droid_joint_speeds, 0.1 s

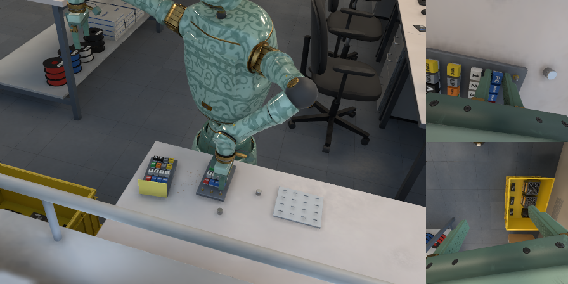R joints 144 75 -111 102 -126 135 -154, 442 -438 1053, 0 0 -100, 76 65 0, 110. L joints -48 129 23 123 93 -54 17, 407 323 773, 2 5 -100, 89 45 4, 22. Torso joints 235. Base. Camera 1208 927 1817, -59 -49 -65, -68 73 7

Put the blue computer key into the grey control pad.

[-0.01, -0.01, 0.00, -0.01, 0.01, -0.01, 0.01, 0.00, 0.00, 0.00, 0.01, -0.03, 0.04, 0.00, -0.04, 0.71, 0.001, 0.000, 0.000, 0.00]
